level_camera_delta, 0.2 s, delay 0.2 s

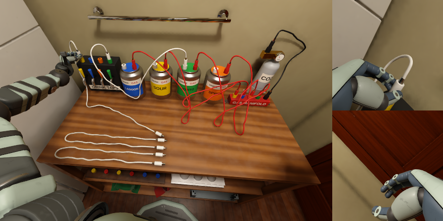R 643 283 228, 36 -15 92, 92 -9 -38, 26, tips 12 20 104, 20 59 105, 5 58 105, -8 34 55. L -448 355 665, 43 16 89, 89 7 -44, 9, tips 16 -27 104, 21 -49 107, 8 -48 104, -9 -37 47. Base. Head 13 50. Camera 583, 0 77 64, 100 0 0

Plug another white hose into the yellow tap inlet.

R499500501500500500499t500500500i500500500r500500500 L499502500499500500491t492473488i497513495m497514493r500500500 B500500500 E499500
